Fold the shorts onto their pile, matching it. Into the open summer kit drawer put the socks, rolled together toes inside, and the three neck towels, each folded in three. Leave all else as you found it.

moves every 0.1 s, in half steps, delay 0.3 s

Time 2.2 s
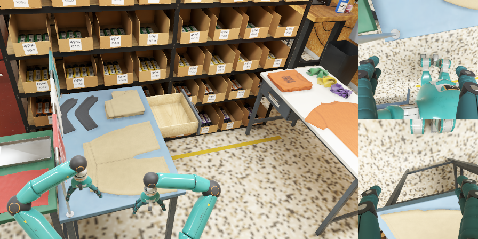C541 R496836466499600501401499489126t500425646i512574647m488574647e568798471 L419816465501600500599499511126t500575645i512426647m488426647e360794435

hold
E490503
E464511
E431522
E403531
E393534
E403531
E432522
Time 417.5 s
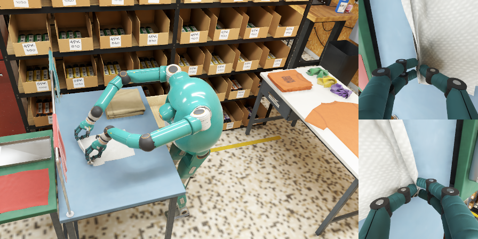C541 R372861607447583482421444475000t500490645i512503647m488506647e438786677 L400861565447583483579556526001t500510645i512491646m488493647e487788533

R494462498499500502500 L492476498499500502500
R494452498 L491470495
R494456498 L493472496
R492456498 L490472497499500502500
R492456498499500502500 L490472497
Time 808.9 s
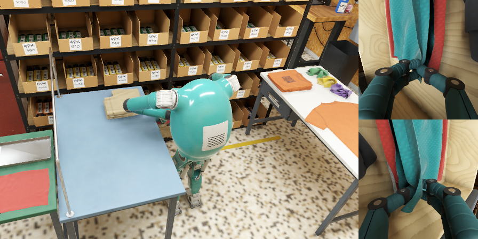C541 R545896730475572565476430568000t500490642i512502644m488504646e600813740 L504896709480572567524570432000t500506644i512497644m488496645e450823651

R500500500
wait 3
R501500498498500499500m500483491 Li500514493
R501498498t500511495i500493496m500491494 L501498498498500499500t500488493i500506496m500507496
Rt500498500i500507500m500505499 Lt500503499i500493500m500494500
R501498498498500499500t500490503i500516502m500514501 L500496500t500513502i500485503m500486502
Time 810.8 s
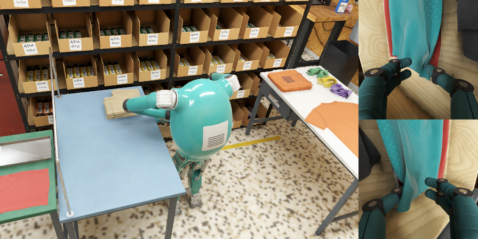C541 R546895728476573564476432569023t500479645i512519646m488519646e600812740 L504895708480573565524568431023t500521646i512481647m488481647e449822650

hold
R504500493498498499500 L503498495496500498500
R507498486494498499500 L504498488494500499500
R509498482492500498500 L502496487494500499500
R509498482492500498500 L502496487492500498500
R509496482495500497500 L504496488492500498500
R506494483493500496500 L504496491493500496500
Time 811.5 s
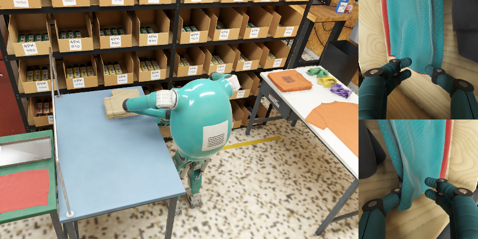C541 R547895726476576561475435572023t500479645i512519646m488519646e601812741 L505895706481575563525566429023t500521646i512481647m488481647e449822650

R505496482490500497500e498492504 L503496490493500496500
R505496485492500498500 L502496492492500498500
R505498489 L503498495494500499500
L501498498
R500500500
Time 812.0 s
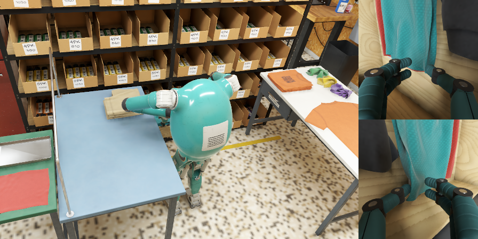C541 R549894721478580555474441576023t500479645i512519646m488519646e601811741 L505894703483580557526560424023t500521646i512481647m488481647e448820651

hold
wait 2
R503488490491500496500 L499490497493500496500
R505476485483500494500 L497478496484500492500e487468513
R505466489483500494500 L496468498483500494500e485460517
R502462496487500494500 L498464499487500495500e487466516
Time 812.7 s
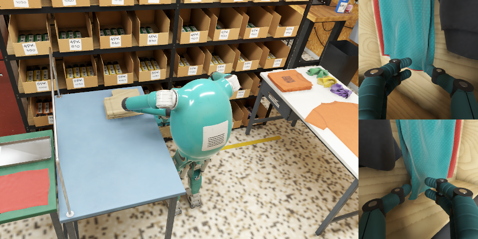C541 R549894720478581554473442577023t500479645i512519646m488519646e602811742 L506893702483581556526558423023t500521646i512481647m488481647e447819651

R500458500491500496500 L499460502490500497500e489468512
R499460502490500497500 L499458502490500497500e489468512
R497460505490500497500 L497458505492500498500e490466511
R496462507493500496500 L496464509493498496500e492468512
R494462513495500497500 L495464515493498496500e492468512
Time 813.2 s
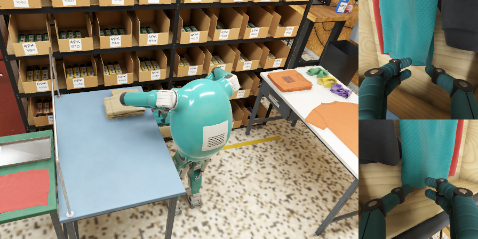C541 R550884718482588543471453583022t500479645i512519646m488519646e604801746 L505884702488588545529547416023t500521646i512481647m488481647e444809655

R493464514494500499500 L494464517494500499500e492468512
R494464517495500497500 L494462517494500499500
R494464517495500497500 L493462519495500497500
R494466517495500497500 L491464518495500497500
R492464516495500497500 L491464518495500497500
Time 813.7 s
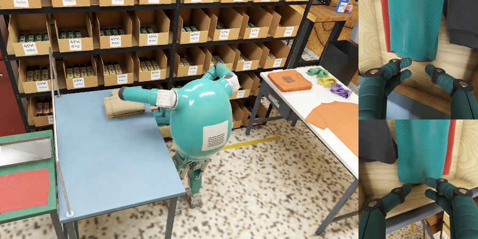C541 R549875720484591538470459586022t500479645i512519646m488519646e606793748 L504875704489591540530541414023t500521646i512481647m488481647e442803657

R492464516494500499500e508458506 L494464517494500499500
R494464517494500499500 L494464517494500499500
R495464515 L494464517
R495462515 L495462515
R495462515 L494462513
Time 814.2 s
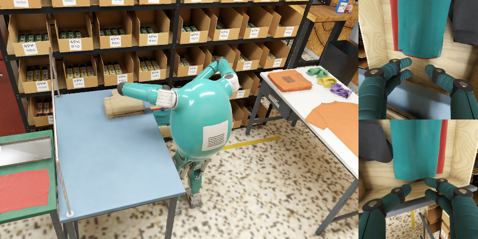C541 R547864725486594532469465588022t500479645i512519646m488519646e609781750 L502864709491593534530535412023t500521646i512481647m488481647e440793660

R494462513 L494462513e498468504
R494464513 L495464513
R494464513 L495462515
R495464513 L494464513
R495462513 L494462513
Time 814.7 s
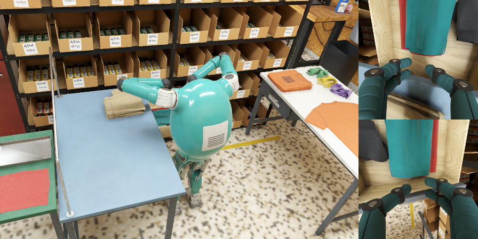C541 R545854729486594531469466589022t500479645i512519646m488519646e611773750 L500854713491594534530535411023t500521646i512481647m488481647e439785661

R494462513 L495462513
R495462513 L495462513
R495462515e506468496 L495462515
R495466513 L494464513
R496480507 L496478507
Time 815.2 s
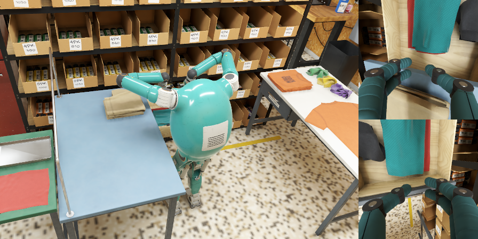C541 R544844732486594531469466589022t500479645i512519646m488519646e614766750 L499844717492594534530535411023t500521646i512481647m488481647e439779661

R498492504
hold
hold
R504490500t500496500i500505500m500505500 L500492500500498500500t500503500i500496500m500497500
R511482501t500487500i500513500m500513500 L498482499t500512500i500488500m500488500
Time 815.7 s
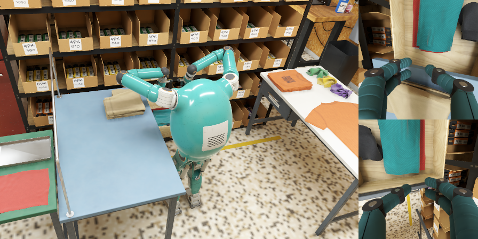C541 R543838734486594531469466589022t500479645i512519646m488519646e615762749 L498838719492594534530535411023t500521646i512481647m488481647e439776661

R514478503501500498500t500479500i500521500m500521500 L498476499t500520500i500480500m500480500
R514478503t500474500i500526500m500526500 L499476497t500526500i500474500m500474500
R512476504t500472500i500528500m500528500 L499476497t500528499i500472499m500472499
R512478504502502501500t500473500i500526500m500529500 L498478499t500529499i500471499m500472499e499478497
R512478504t500472500i500525501m500528500 L498478499501500503500t500528499i500472499m500471499
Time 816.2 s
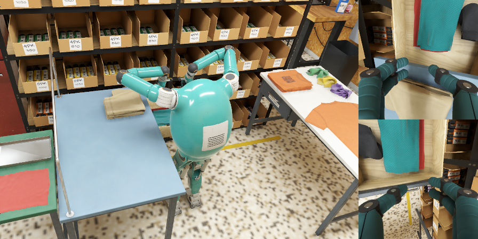C541 R545834735487594532469466589051t500465646i512533647m488533647e618759749 L498834719491594534531535411049t500534646i512468647m488468647e439773661

R512478504t500481500i500516501 L496478498t500518500i500482500m500482500
R513478505501500498500i500512499m500511499 L498478499t500508501i500489500m500490500
R513476502t500497499i500506499 L498476499t500504500i500495500m500496500
R513476502 L498476499t500503500m500497500
R512478504 L499476497
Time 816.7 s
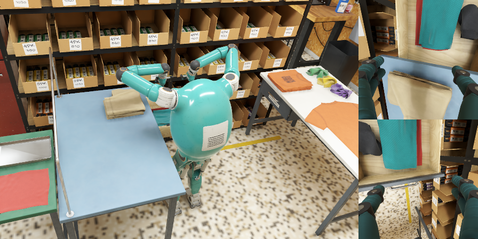C541 R549828736487594533470465589126t500426646i512569648m488572647e622755747 L497828718490594534530535412126t500572646i512429647m488429647e439769660

R513478505 L499478497502498501500t500501500
R513476505503500499500 L498478499
R512476504 L498476499
R513478502 L496476498
R512478504 L496478498499500502500
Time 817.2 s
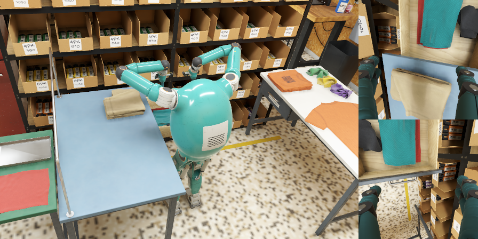C541 R552821737487593533469465588126t500425646i512574647m488574647e627751746 L497822717490593535531536412126t500576646i512426647m488426647e438765659

R512478504 L498478499
R512478504e517478488 L500476500
R513478502503502499500e516478490 L498476499
R512476504e517488493 L497478496
R512478504e517492493 L498478499502498501500
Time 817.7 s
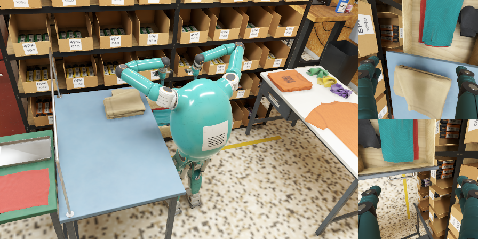C541 R555815737487593534469464588126t500425645i512574647m488574647e632747743 L496815717489593535531536412126t500575646i512426647m488426647e439762659

R513478505 L498476499
R512478504 L499478497
R508486502 L498488499
L500496500
hold
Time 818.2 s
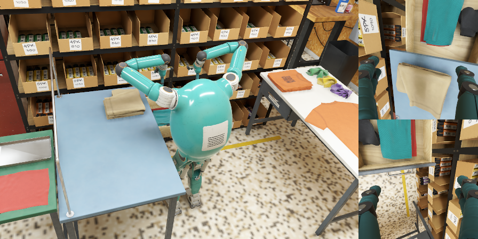C541 R558810738488593535470463588126t500425645i512574647m488574647e636745741 L496810717488593535531537413126t500575646i512426647m488426647e439759658

hold
hold
hold
hold
hold
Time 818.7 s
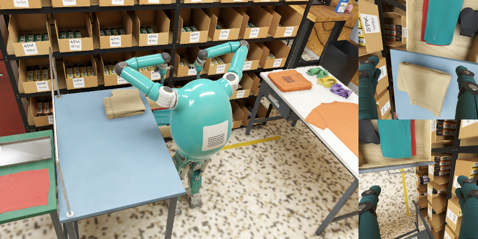C541 R559808739488593535470463588126t500425645i512574647m488574647e637744741 L496808717488593535531537413126t500575646i512426647m488426647e439758658

hold
hold
hold
hold
hold
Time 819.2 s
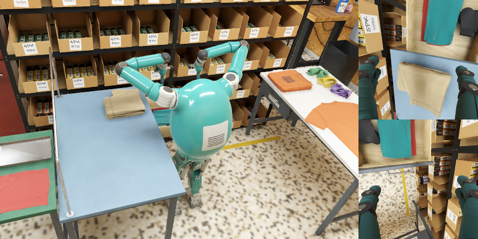C541 R559808739488593535470463588126t500425645i512574647m488574647e637744741 L496808717488593535531537413126t500575646i512426647m488426647e439758658

done
